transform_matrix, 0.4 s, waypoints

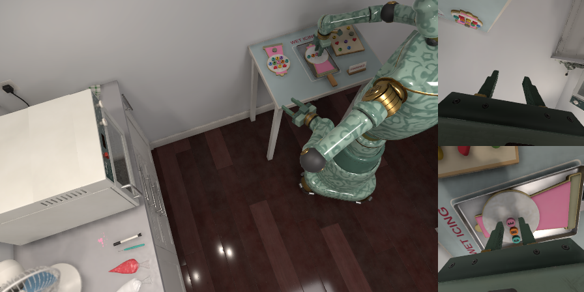R 492 -184 42, 0 0 -100, -85 52 0, 32. L 365 279 171, 97 -13 -19, 13 99 0, 52. Base. Camera 0 1020 1428, 34 -26 -91, -73 -68 -8
right matrix: -0.524 -0.852 -0.001 0.492 -0.852 0.524 -0.001 -0.184 0.001 0.001 -1.000 0.042; gripper: 0.032
left matrix: -0.192 0.129 0.973 0.365 0.026 0.992 -0.126 0.279 -0.981 0.001 -0.194 0.171; gripper: 0.052
base: 0.000 0.000 0.000

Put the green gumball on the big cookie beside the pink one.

right matrix: -0.544 -0.839 0.002 0.452 -0.839 0.544 -0.002 -0.244 0.000 -0.002 -1.000 0.055
left matrix: -0.192 0.129 0.973 0.365 0.026 0.992 -0.126 0.278 -0.981 0.001 -0.194 0.171
